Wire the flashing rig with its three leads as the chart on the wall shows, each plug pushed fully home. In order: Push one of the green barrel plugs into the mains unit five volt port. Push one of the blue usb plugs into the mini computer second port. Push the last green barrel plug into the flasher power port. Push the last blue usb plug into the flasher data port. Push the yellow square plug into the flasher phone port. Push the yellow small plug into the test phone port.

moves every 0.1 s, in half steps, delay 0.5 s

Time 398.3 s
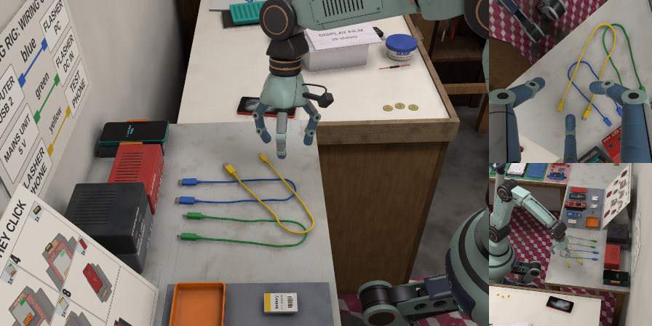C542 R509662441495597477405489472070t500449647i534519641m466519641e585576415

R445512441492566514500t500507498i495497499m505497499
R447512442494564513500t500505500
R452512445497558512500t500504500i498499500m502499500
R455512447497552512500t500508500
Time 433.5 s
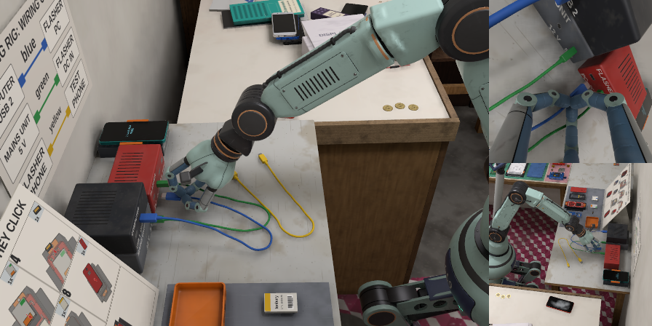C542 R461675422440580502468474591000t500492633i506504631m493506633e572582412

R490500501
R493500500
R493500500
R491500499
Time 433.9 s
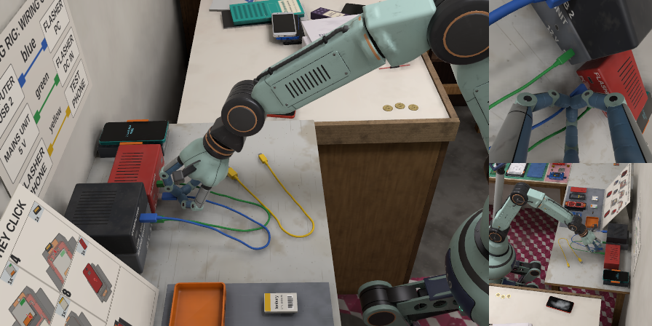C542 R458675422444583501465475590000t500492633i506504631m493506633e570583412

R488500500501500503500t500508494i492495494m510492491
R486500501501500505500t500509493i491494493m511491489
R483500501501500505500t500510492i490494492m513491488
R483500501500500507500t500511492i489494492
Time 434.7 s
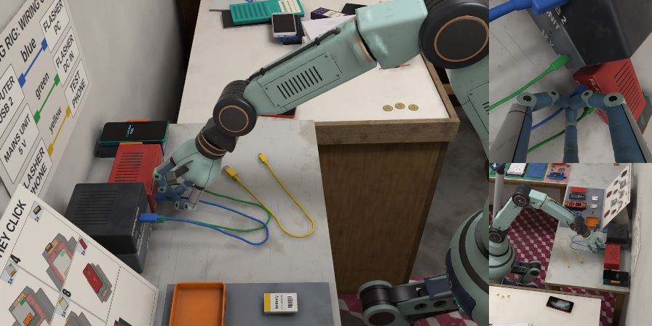C542 R455675422444583501464475590000t500492633i506503630m492505633e567585413

hold
hold
R491500499t500516487i484491485m519488481
R496500500t500519485i481489482m522487477
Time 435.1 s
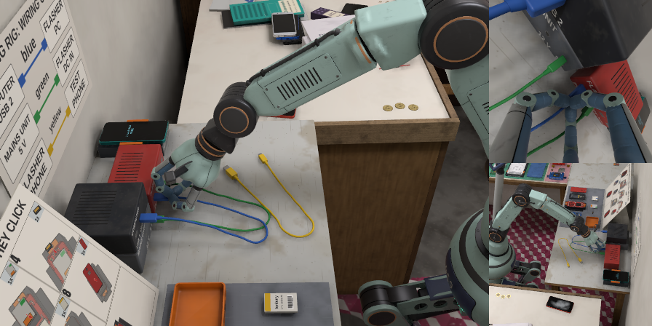C542 R454675422441581501465474590000t500491633i506503630m492505633e567585413

Rt500514489i486492487m517489483
R496500500t500504496i496498497m506495494
Rt500497500i504502502m498500499
Rt500496500i506503503m497501500
Rt500496500i506504503m496501500
Rt500496500m497501500
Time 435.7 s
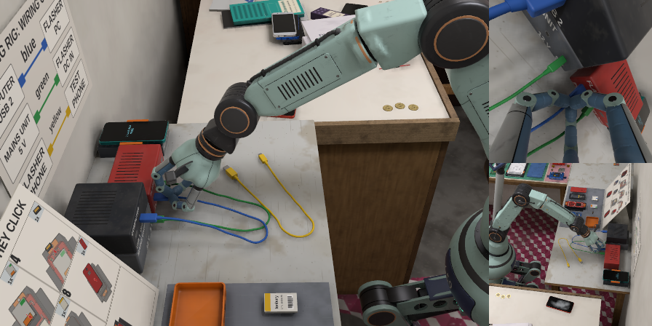C542 R454675422441581501465474590000t500492633i506503630m492505633e567585413

Rt500499500i505503503
Ri506503503m498501500
Ri507503503
R500498500i507504504
R511486502i508504505m499500501
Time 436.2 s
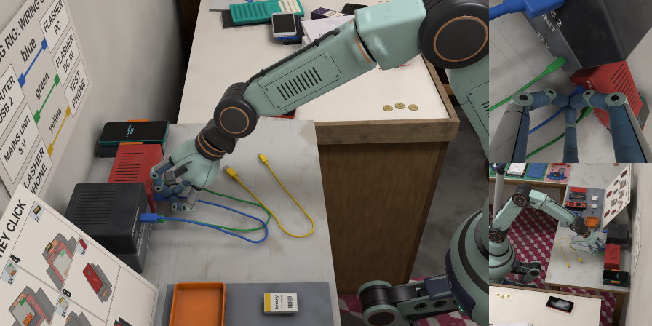C542 R454675422441581501465474590006t500487633i507505631m490506632e567585413

R523470500i505503504
R542458500500504500500i499499500m500500501
R553456502501508498500t500497500i500500498m498501500
R552464506499520497500i500500498
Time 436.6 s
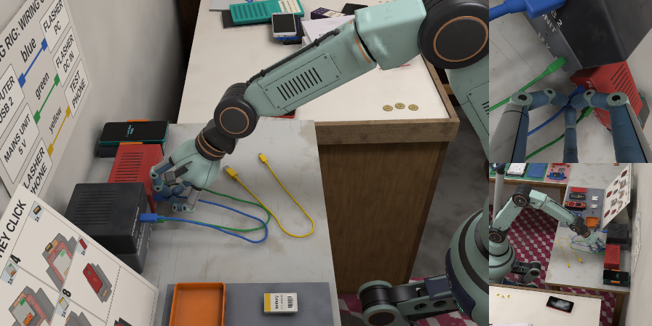C542 R454675422441581500465474590008t500487633i508505630m488507632e567585413

R548476510500534496500
R543486514501546494500
R542494519500552493500
R542502523499560495500
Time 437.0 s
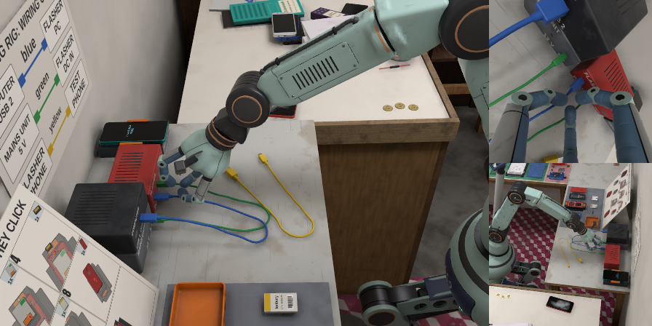C542 R460668422441580502467474591013t500487633i514508634m488507633e573581412

R541510525499566495500
R540518527500568493500
R540526527500566493500
R537532525499562495500
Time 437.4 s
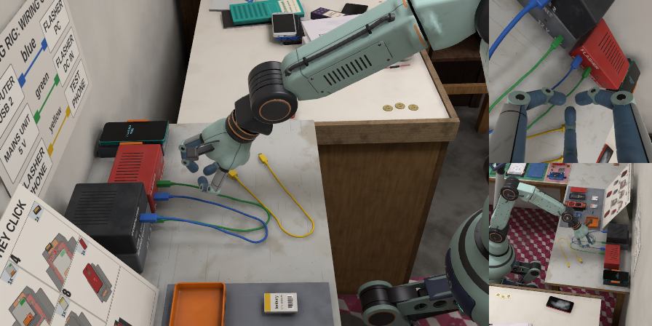C542 R471663426446582518492474596016t500484633i514508632m486508633e583577410

R533536523498556496500
R523540516498536496500
R512540507499520497500
R505526503
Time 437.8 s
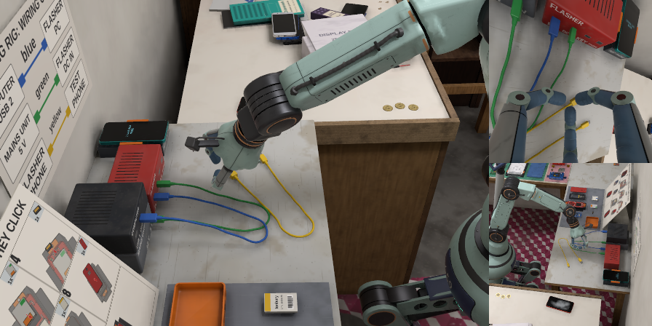C542 R481666432463584539536474590017t500484633i514508632m486508633e583577410

hold
hold
hold
hold
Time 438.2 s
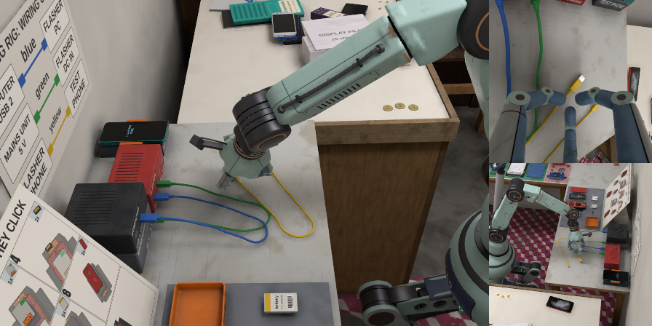C542 R487674437480586548564474573017t500484633i514508632m486508633e576580409

R498516511500498500500
R495532520500496500500
R495532520500496500500
R496522514
R499512506
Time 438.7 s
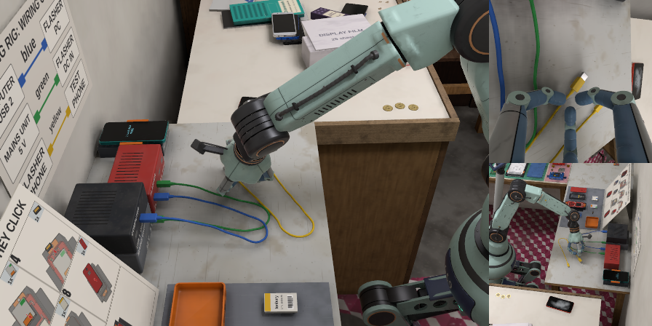C542 R487676437481586548565474571017t500484633i514508632m486508633e574581409

Rt500505501m503498501
hold
Rm503497501
Rt500504500i501501501m503497500
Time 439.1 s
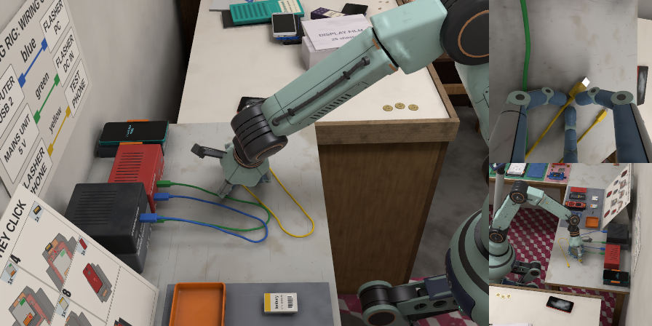C542 R486681440480586548564474573016t500484632i514508632m487508632e572582410

R498510503t500504500m503497500
Rt500499500m503497500
Rm503497500
Rt500502499i499499500m502497498
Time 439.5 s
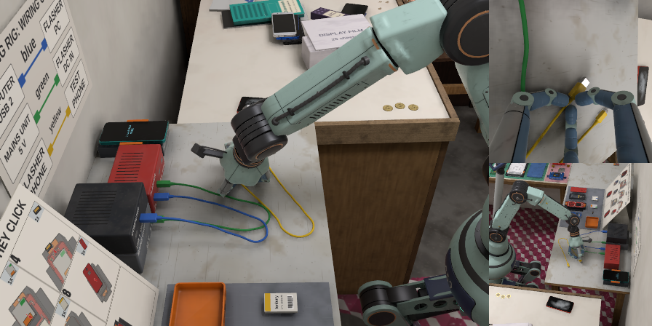C542 R486681441480586548564474573011t500489632i514508631m490507632e572582410

R499498502t500504498i497498499m503497497
R499478502
R499460502
R500456500t500504498i498499499m504496497
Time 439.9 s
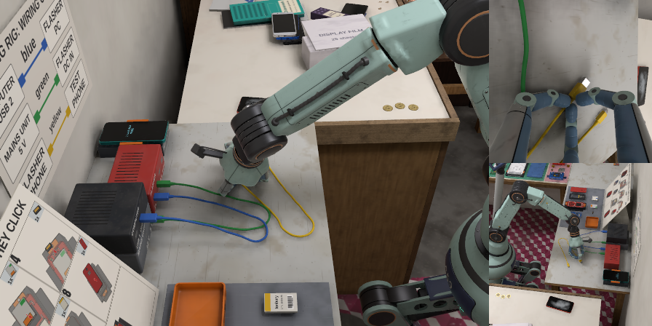C542 R486681441480586548564474573008t500491632i514509631m493506633e572582410

R500470500i498499499m504496496
R498486499t500505498i497499499m505495496
Ri498499499
R500500500
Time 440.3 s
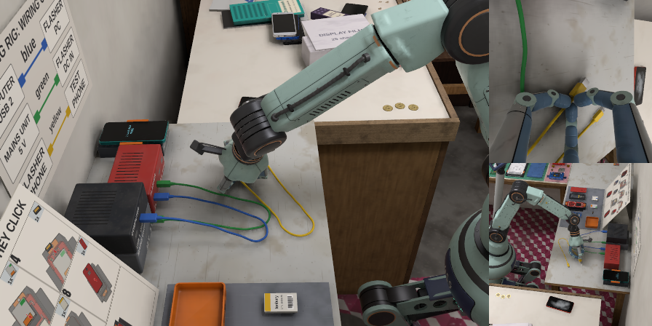C542 R486678441480586548564474573005t500492632i512507630m493506632e573582410

Rt500505497i499499500m506494495
R496496502502490501500
R489492507503474502500
R483490513504458505500i499499500
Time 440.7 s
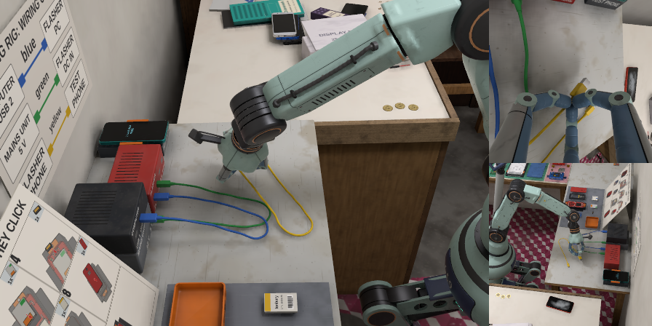C542 R486673441480586548564474573003t500493632i510506629m493506633e575580410

R476488516505446508500t500505497
R472492518505438508500i498499499m507493494
R471498520504436509500t500507496i497499498m508492493
R473502521504444509500t500508495i496498497m510491492
R475502518504456509500t500509494i495497496m511491491
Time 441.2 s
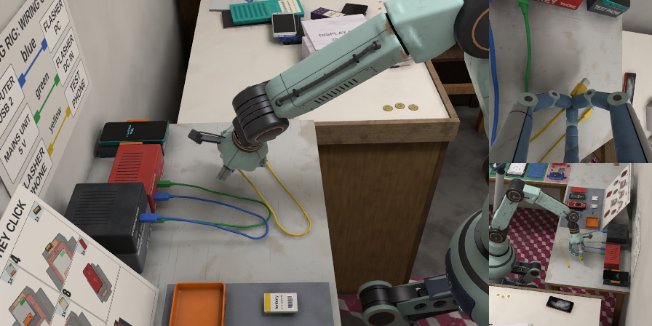C542 R485672442476585547557473578002t500493632i509505629m494507633e577580410

R476504513503464507500t500510493i493496495m513490489
R478506513501468505500t500507495i497498498m509492492
R471508513501472505500t500505497i499499500m507493495
R460510511502478504500
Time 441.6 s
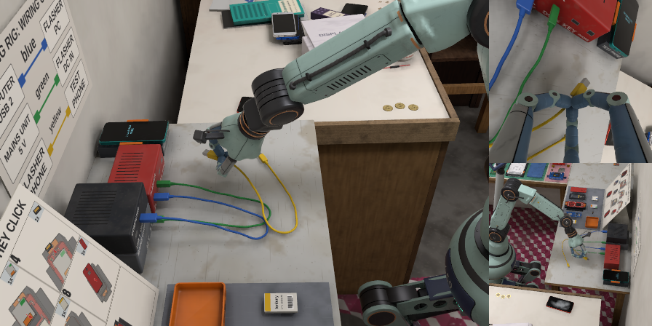C542 R478671445453582533520473594001t500494633i508505629m494507633e582577412

R456516506502484501500i499499499
R460516501t500506496m507493494
R471510498
hold
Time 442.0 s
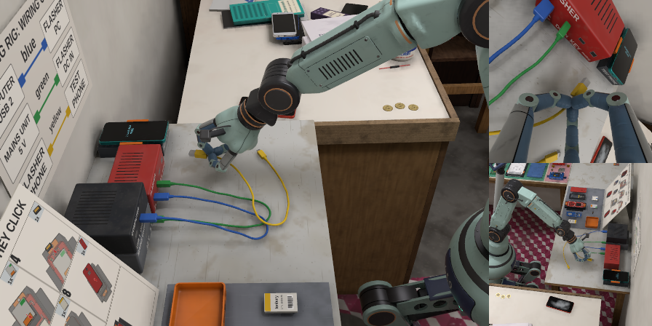C542 R473672447441579519493472596000t500494633i508505629m494507633e580578414

R497500501
hold
R500500500
hold
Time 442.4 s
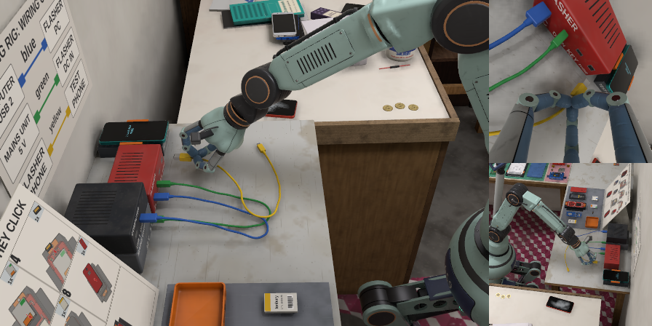C542 R464675449438578512482471594001t500494633i508505630m494507634e573582417

hold
hold
R495500501497496501500
R488500500494492499500
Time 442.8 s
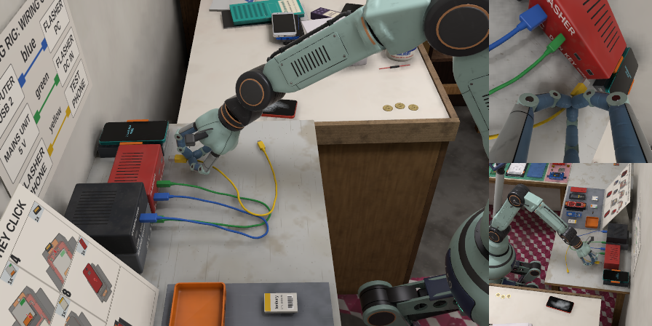C542 R462675449438578512482471594001t500494633i508505630m494507634e571583417

R486500501493492496500
R488500500493494496500
R490500501496496500500
R493500500
R493500500
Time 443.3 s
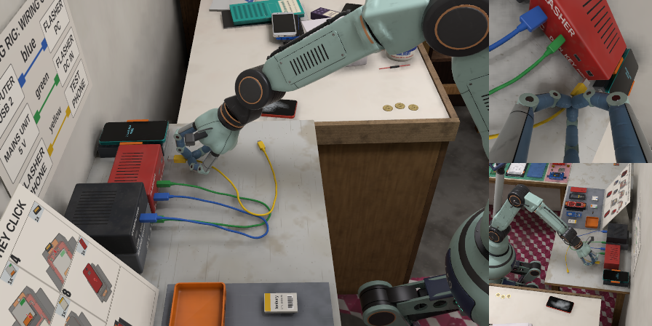C542 R461675449438578510480472594001t500494633i508505630m494507634e571583417

R493500500
R491500499
R491500499
R488500500t500507495i497498498m508492493
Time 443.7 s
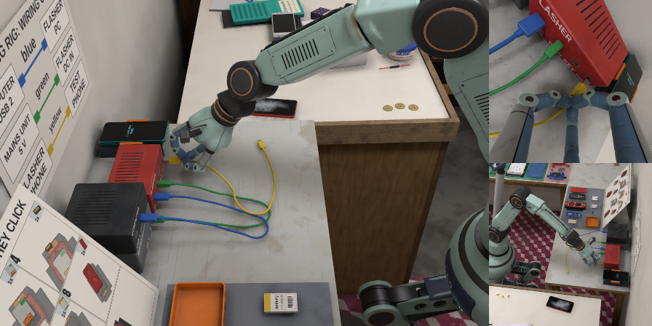C542 R459675449439579504476476594001t500494633i508505630m494507634e568585419

R486500501t500508495i496498497m510491492
R486500501t500509494i495497497m511491491
R483500501t500510493i494496495m512490489
R480500502t500511492i493496494m514489488
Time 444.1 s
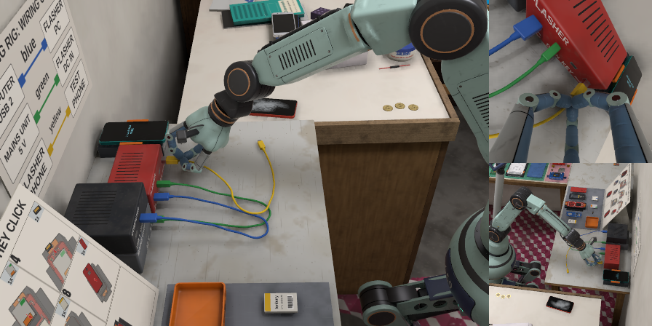C542 R457675448439579504476476594001t500494633i508505630m494507634e567585419

R483500501t500512491i492495493m515488486
R483500501m515488487
hold
hold
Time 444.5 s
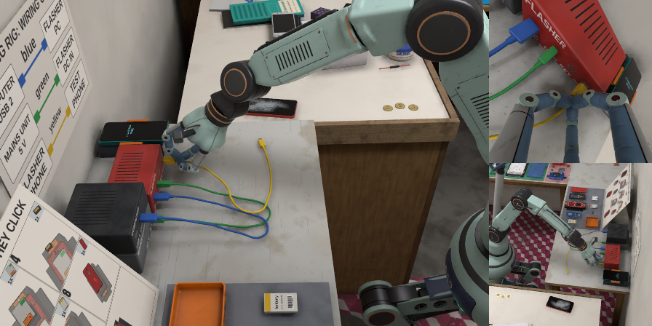C542 R456675448439579504476476594000t500494633i508505630m494507634e566586420

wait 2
R490500501t500516487i486492488m520485480
R496500500t500518485i484490484m523484476
R497502501t500513489i488493489m518487482
Rt500502496i497498497m506493493
R496500500t500494499i503501502m497499498
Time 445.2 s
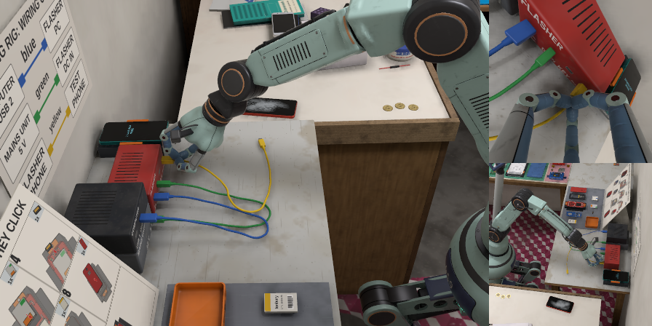C542 R455675449439579504476476594000t500494633i507504630m493507633e565587420

Rt500493500i504502503m495499499
Rt500493501m495500500
Rt500497501m496500501
Ri503502502m497500501
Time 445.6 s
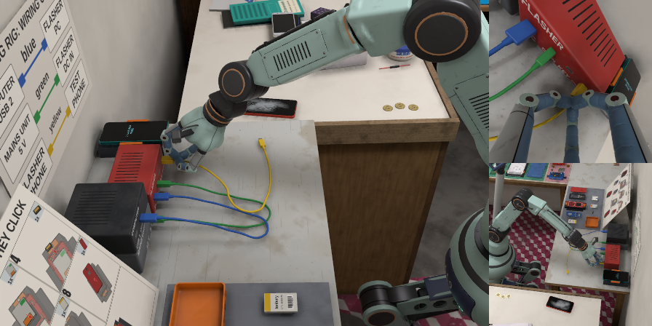C542 R455675449439579504476476594000t500494633i507504630m494507633e565586420

R502500501t500501500
R510488499i503502502
R520474498
R534462497i500500501m501500500
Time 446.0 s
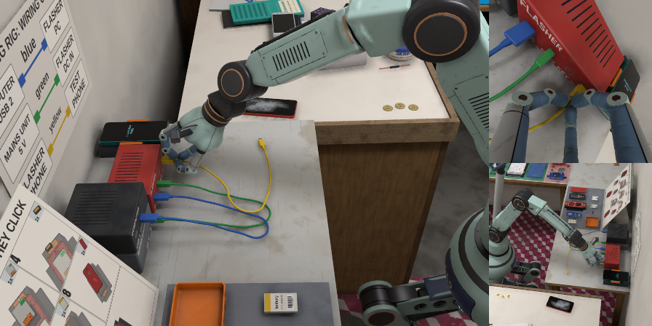C542 R455675448439579504476476594008t500487633i509505631m490507632e565586420

R547458500501504498500t500497500i502501500m499502500
R559460503499518497500
R566466507499532497500
R562476510500540496500
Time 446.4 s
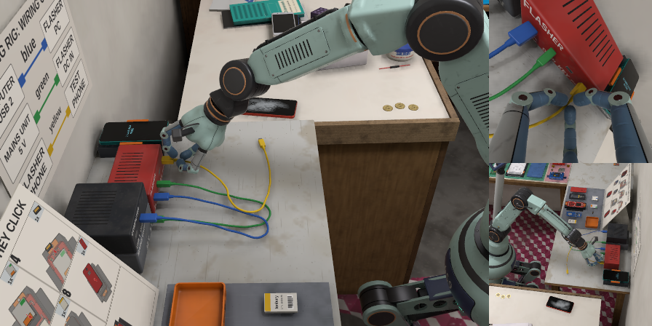C542 R456673448439579504476476594011t500487633i512507633m487506633e566586420

R558486512501544494500
R552496515501548494500
R551502517501550494500
R554508519501556494500
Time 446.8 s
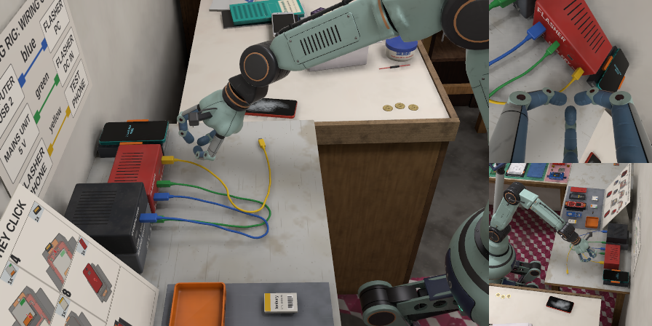C542 R467665449440579510484476596015t500485633i513508633m487508633e577580416

R559514519500560493500
R562520521500562493500
R559528522500560493500
R553536521499556495500
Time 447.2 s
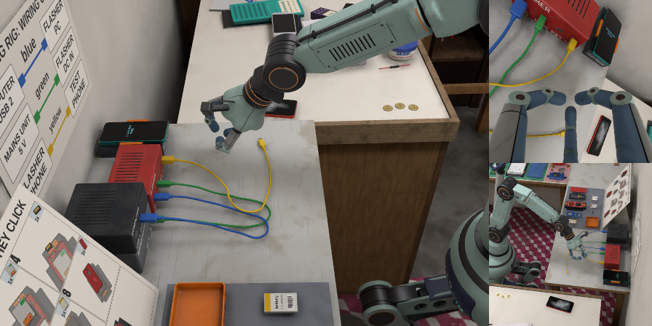C542 R480662453450581529516476596016t500484633i514508633m486508633e586576412

R546540516500548496500
R530542512500530496500
R514538504499514497500
R504524500
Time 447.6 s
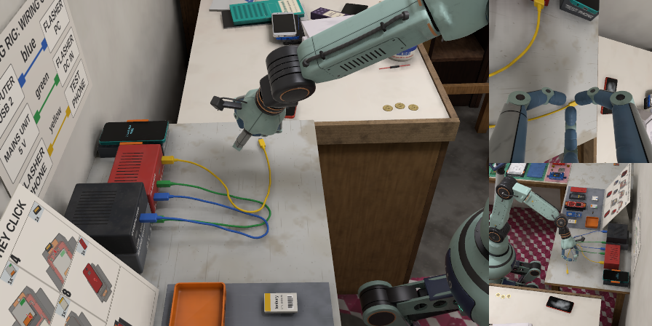C542 R494666458470583547554474580016t500484633i514508633m486508633e588575411

R500508500
hold
hold
hold
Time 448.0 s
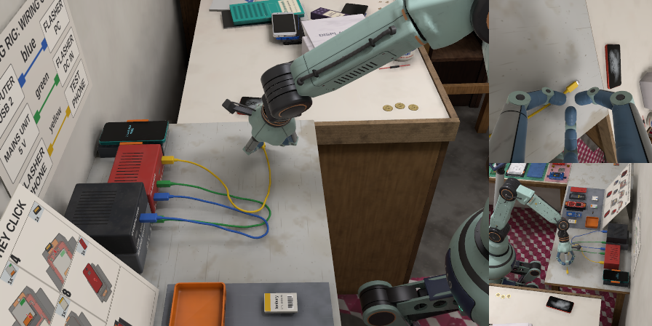C542 R503674462487584553574473561016t500484633i514508633m486508633e583577412

R495516509500504500500
R491532515500508500500
R491532515
R495522511
R500512507
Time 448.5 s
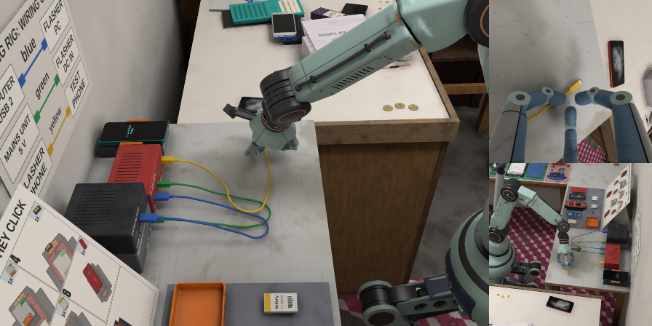C542 R503676462488584553575473561016t500484633i514508633m486508633e582577412

Rt500505500i495497499m503497500
hold
hold
Rt500504501i496498500m502496501
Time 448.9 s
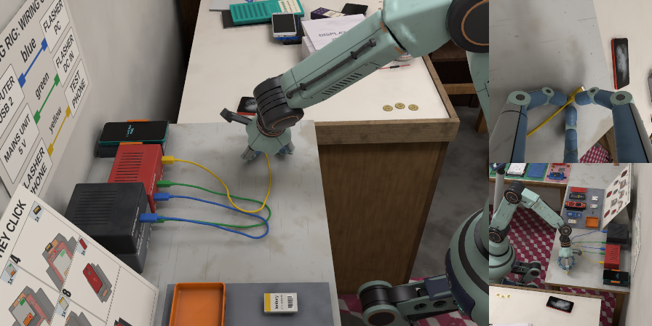C542 R501681464490584553577473558015t500485632i514508633m487509632e577580414

Ri496498500m502496501
Rt500499500i500500501m498499500
Rt500502497i496498496m503496496
Ri496498497
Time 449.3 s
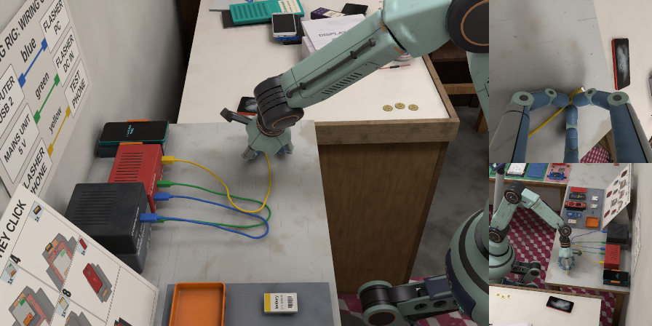C542 R501681464489584553577473558006t500490632i509505632m491507632e577580414

R501498503t500503498
R501478503t500503498i496498498m503496497
R499460502t500504498i496498498m505496497
R500456500i496497497m506495496
R500468500t500505497i495497497
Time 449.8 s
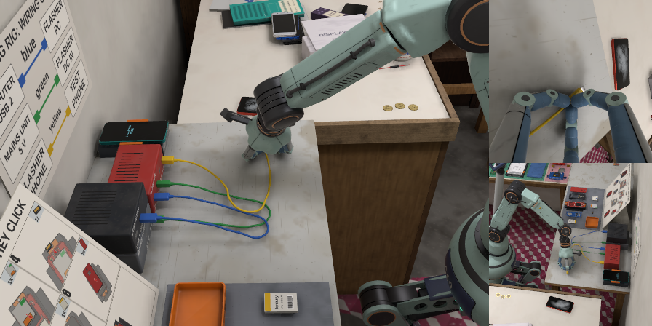C542 R501681465489584553577473558004t500490632i508504631m492507632e576580414

Rt500506496m507494494
Ri494496496m508494494
R500500500
hold
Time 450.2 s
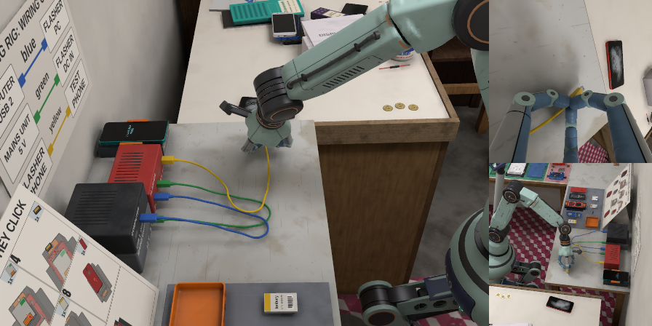C542 R501676465489584553577473558001t500491632i506503630m492506632e579579413

R492494502502490501500
R479488504504474500500
R467484508504456500500
R458482512506442501500
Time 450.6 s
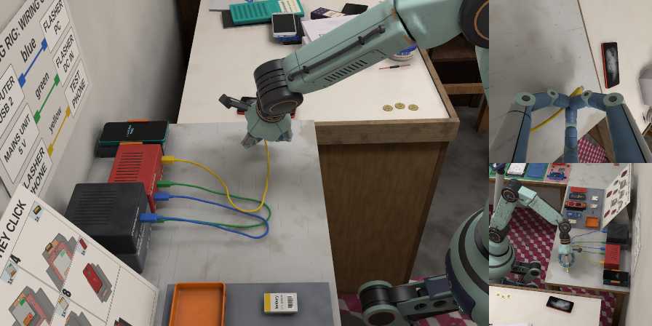C542 R501673465489584553577473558001t500491632i505503630m492506632e581578413

R452482513508436502500t500508495i493496495m509494492
R448486513508432502500t500509494i491495493m511493491
R452492513507438504500t500510494i490494493m512492490
R461496514506448506500t500510493i490494492m512491489
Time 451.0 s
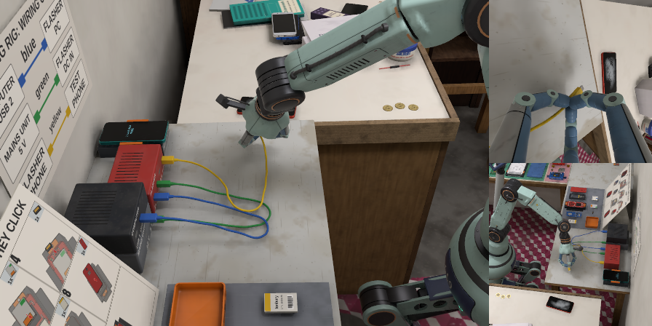C542 R498671465482583553568472567001t500491632i505503630m492506632e581578413

R469500512504458505500m513491489
R470502510504464505500i489493492
R470506510505464503500t500509494i491494493m511492491
R470508510505464503500t500508495i493495495m509493492
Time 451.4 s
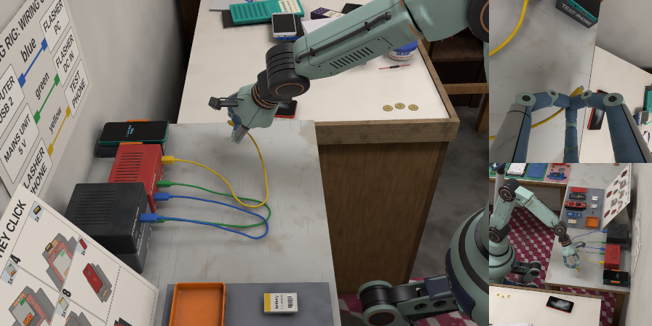C542 R487668468458580543530468590001t500491632i505503630m492506632e583577413

R466510510502464504500
R463512508502464504500
R457512509502466504500i492495493m510493491
R451514508502472504500i492495494m510493492
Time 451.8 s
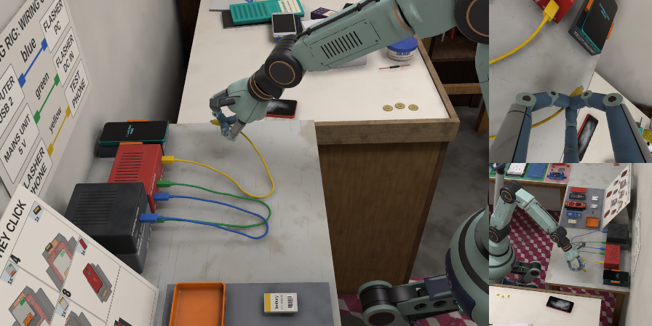C542 R479668469445578530502466594000t500491633i505503631m492506633e581578416

R450516505501482503500
R455514501
R468510499
R486504501
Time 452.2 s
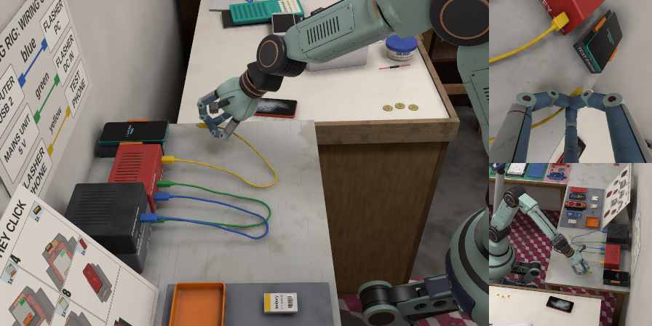C542 R471670471437576515478464590000t500491633i505503631m492506633e576581420

hold
hold
hold
hold
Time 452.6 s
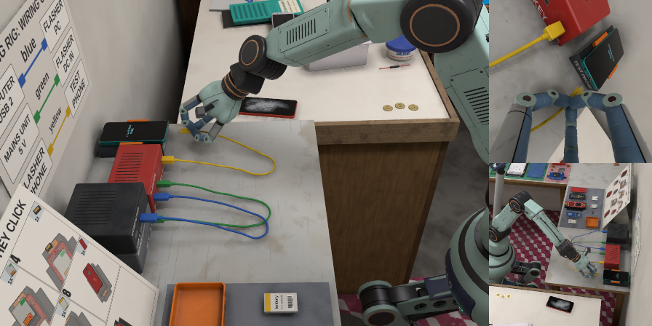C542 R461673471435575508469463587000t500491633i505503631m492506633e567586426

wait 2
R493500500502498501500
R488498500502494501500
R486498501502494501500
R487498502502494501500
R490500501
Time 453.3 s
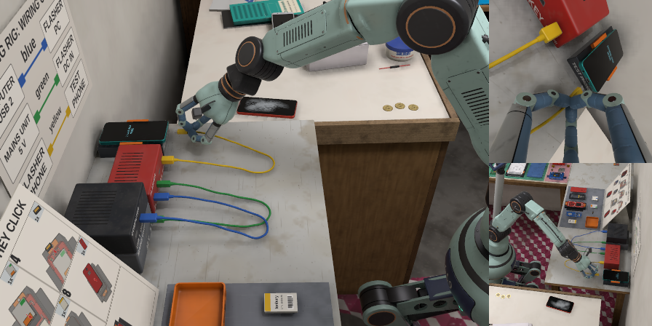C542 R460674471434575508469463587000t500491633i505503631m492506633e566587426

R493500500
R494500499
R494500499
R491500499
